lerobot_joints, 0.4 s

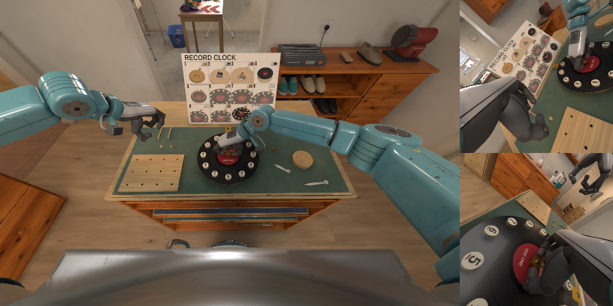R joints 70 21 -86 80 86 -48 -31, 473 5 37, 1 -1 -100, 11 99 -1, 16, tips 17 25 106, 17 69 108, 6 44 73. L joints 77 68 -76 120 67 -57 27, 466 246 176, 0 0 -100, -87 49 0, 15, tips 17 -26 106, 17 -68 108, 6 -44 74. Torso joints 366. Base. Head 0 55. Camera 121 0 551, 57 0 -82, 0 -100 0
{"right_j1.pos": 70.3, "right_j2.pos": 21.1, "right_j3.pos": -86.2, "right_j4.pos": 80.4, "right_j5.pos": 86.2, "right_j6.pos": -48.4, "right_j7.pos": -31.4, "right_grip.pos": 17, "right_thumb_x.pos": 17.2, "right_thumb_y.pos": 25.2, "right_thumb_z.pos": 106.1, "right_index_x.pos": 17.0, "right_index_y.pos": 69.0, "right_index_z.pos": 107.6, "right_middle_x.pos": 6.4, "right_middle_y.pos": 43.6, "right_middle_z.pos": 73.0, "left_j1.pos": 77.3, "left_j2.pos": 67.8, "left_j3.pos": -76.3, "left_j4.pos": 119.9, "left_j5.pos": 67.3, "left_j6.pos": -57.1, "left_j7.pos": 26.8, "left_grip.pos": 15, "left_thumb_x.pos": 16.8, "left_thumb_y.pos": -25.8, "left_thumb_z.pos": 106.4, "left_index_x.pos": 17.2, "left_index_y.pos": -67.6, "left_index_z.pos": 107.6, "left_middle_x.pos": 6.1, "left_middle_y.pos": -43.6, "left_middle_z.pos": 73.9, "t1.pos": 365.7, "forward.pos": 0.0, "left.pos": 0.0, "turn_left.pos": 0.0, "pan.pos": -0.1, "tilt.pos": 54.9}

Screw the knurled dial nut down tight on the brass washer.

{"right_j1.pos": 72.0, "right_j2.pos": 4.6, "right_j3.pos": -80.9, "right_j4.pos": 48.4, "right_j5.pos": 105.4, "right_j6.pos": -77.6, "right_j7.pos": -89.8, "right_grip.pos": 17, "right_thumb_x.pos": 17.3, "right_thumb_y.pos": 24.6, "right_thumb_z.pos": 106.4, "right_index_x.pos": 17.1, "right_index_y.pos": 68.7, "right_index_z.pos": 108.0, "right_middle_x.pos": 6.4, "right_middle_y.pos": 43.7, "right_middle_z.pos": 74.3, "left_j1.pos": 77.3, "left_j2.pos": 67.8, "left_j3.pos": -76.3, "left_j4.pos": 119.9, "left_j5.pos": 67.3, "left_j6.pos": -57.1, "left_j7.pos": 26.7, "left_grip.pos": 16, "left_thumb_x.pos": 16.7, "left_thumb_y.pos": -25.8, "left_thumb_z.pos": 106.4, "left_index_x.pos": 17.1, "left_index_y.pos": -67.6, "left_index_z.pos": 107.6, "left_middle_x.pos": 6.1, "left_middle_y.pos": -43.9, "left_middle_z.pos": 73.8, "t1.pos": 365.6, "forward.pos": 0.0, "left.pos": 0.0, "turn_left.pos": 0.0, "pan.pos": -0.2, "tilt.pos": 55.0}
